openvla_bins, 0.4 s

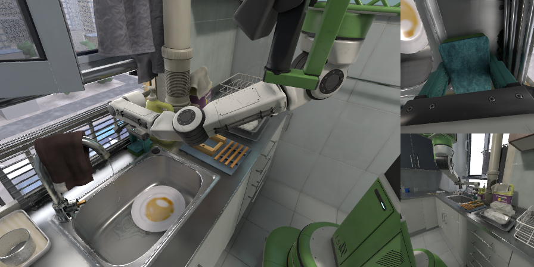R -276 59 929, -5 82 57, -84 -35 43, 72. Base. Camera 780, 6 -82 -57

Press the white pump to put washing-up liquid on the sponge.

128 128 128 128 128 128 91 128 128 128
